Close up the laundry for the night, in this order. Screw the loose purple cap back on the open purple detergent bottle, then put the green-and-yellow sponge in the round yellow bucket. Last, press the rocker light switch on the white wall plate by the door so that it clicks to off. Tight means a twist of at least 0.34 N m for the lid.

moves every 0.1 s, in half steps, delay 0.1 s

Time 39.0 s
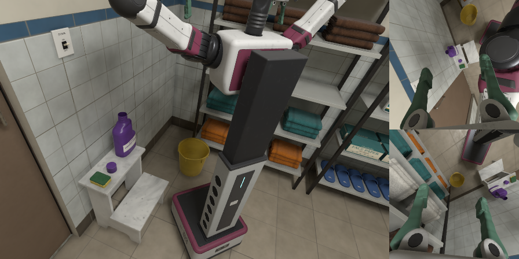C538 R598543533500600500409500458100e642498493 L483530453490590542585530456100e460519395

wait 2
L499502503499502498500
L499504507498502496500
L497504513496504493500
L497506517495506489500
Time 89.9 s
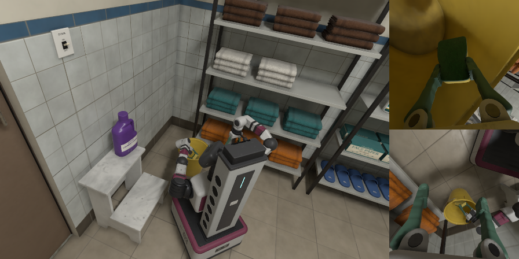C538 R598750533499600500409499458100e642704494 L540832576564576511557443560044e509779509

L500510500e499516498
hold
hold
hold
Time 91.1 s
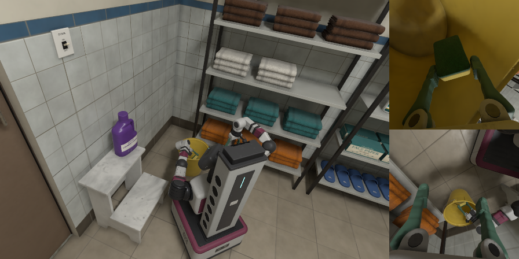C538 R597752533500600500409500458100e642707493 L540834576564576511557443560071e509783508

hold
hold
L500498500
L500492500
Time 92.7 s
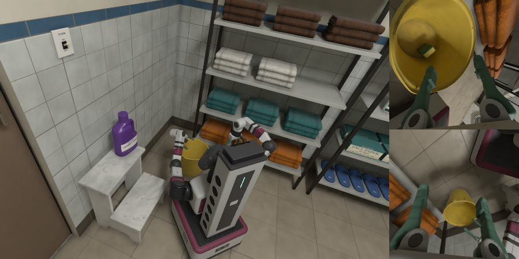C538 R597753533500600500409499458100e642707493 L523794580559572535546433558080e499785508

L453434497513486503500
L464454496510490502500
L478468496507494501500
L490484498503496501500
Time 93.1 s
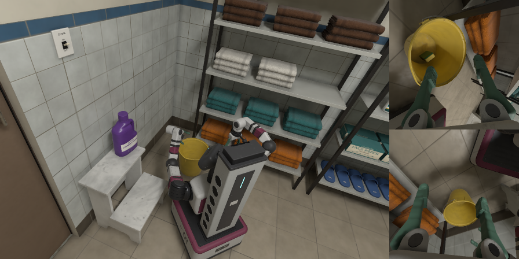C538 R597752533500600500409499458100e642707493 L514782580554570547542429557080e492783507

L496494500
hold
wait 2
R500498500 L502498499
R500492500e501492502 L502492499e500494500
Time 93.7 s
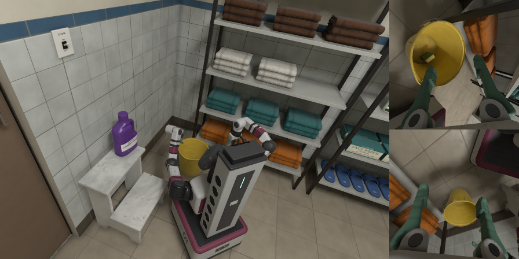C538 R598752533500600500409500458100e642707493 L513779580553569548542429556080e491782507

R500484500e501484502 L500484500e500486500
R500478500e503478501 L500478500e500478500
R500474500e501472502 L500474500e500474500
R500466500e501466502 L500466500e500468500
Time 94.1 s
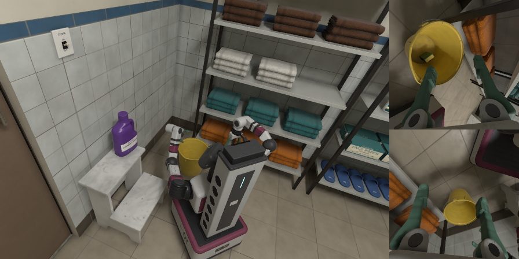C538 R598749533499600500409499458100e642704493 L513776580553569548542429556080e491779507

R500460500e500462500 L500460500e500462500
R500454500e499458498 L500454500e498456501
R500450500e496456497 L500450500e496452502
R500452500e496458497 L500452500e498454501
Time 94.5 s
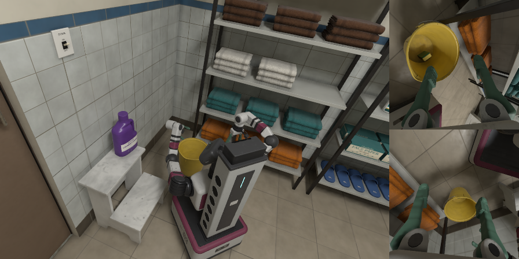C538 R598740533499600500409499458100e641696493 L513767580553569548542429556080e491770508

R499460498e500462500 L500460500e500462500
R500464500e502462499 L500464500e499464498
R500462500e501462502 L500462500e499464498
R500460500e500460500 L500460500e500462500
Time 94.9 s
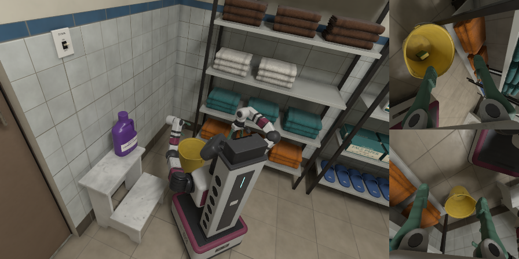C538 R598730533500600500409500458100e641686493 L513757580553569548542429556080e491760508

R500462500e501462502 L500462500e500464500
R500462500e500462500 L500462500e500462500
R500462500e500462500 L500462500e500464500
R499462498e500462500 L500462500e499464498
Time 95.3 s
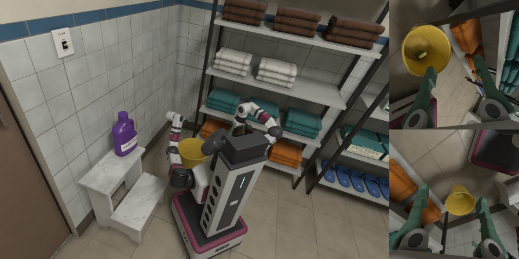C538 R598722533500600500409499458100e641678493 L513749580553569548542429556080e491752508

R500464500e503462501 L500464500e499464498
R500460500e500460500 L500460500e500462500
R500460500e500460500 L500460500e500460500
R500460500e500460500 L500460500e500462500
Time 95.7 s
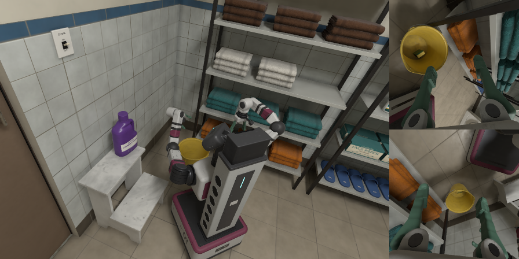C538 R598713533499600500409499458100e641669493 L513740580553569548542429556080e491743508

R500462500e503462501 L500462500e499464498
R500462500e503462501 L500462500e499464498
R500458500e500460500 L500458500e500460500
R500460500e500460500 L500458500e500460500
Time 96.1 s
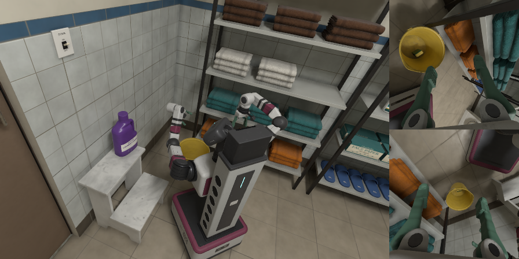C538 R598704533499600500409499458100e641660493 L513731580553569548542429556080e491734508

R499462498e500460500 L499462498e499462498
R500460500e500460500 L500460500e499462498
R500458500e500460500 L500460500e500460500
R500462500e501460502 L500462500e500462500
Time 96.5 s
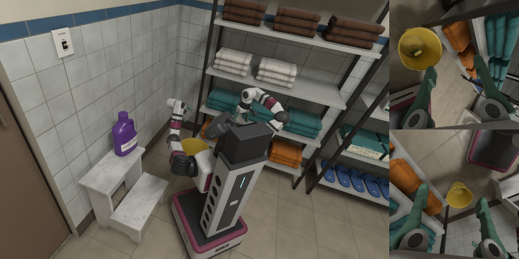C538 R598696533500600500409500458100e641651493 L513723580553569548542429557080e491725508

R500462500e500460500 L500460500e500462500
R500462500e500462500 L500462500e500462500
R499460498e500462500 L500460500e500462500
R499460498e500462500 L500460500e500462500
